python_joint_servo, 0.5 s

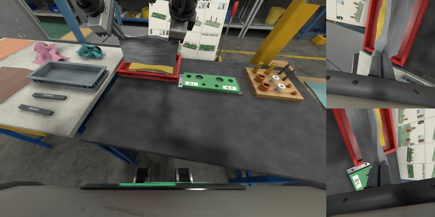R joints 111 21 -100 91 -104 73 -9, 564 -42 1017, 58 4 -81, 81 -14 57, 2. L joints 114 41 -108 88 -87 56 -54, 600 169 1017, 53 -23 -81, -81 14 -57, 2. Torso joints 342. Base. Head 0 55. Camera 112 0 1204, 57 0 -82, 0 -100 0
right.servo_j([1.931, 0.368, -1.746, 1.590, -1.815, 1.274, -0.157])
right.gripper.move(0.002)
left.servo_j([1.985, 0.717, -1.879, 1.535, -1.510, 0.982, -0.940])
left.gripper.move(0.002)
torso.move(0.342)
base.move(0.000, 0.000, 0.000)
head.move(0.001, 0.958)

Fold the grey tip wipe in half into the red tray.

right.servo_j([1.837, 0.241, -1.786, 1.245, -1.941, 1.106, -0.305])
right.gripper.move(0.001)
left.servo_j([1.834, 0.548, -1.832, 1.157, -1.514, 0.822, -1.137])
left.gripper.move(0.001)
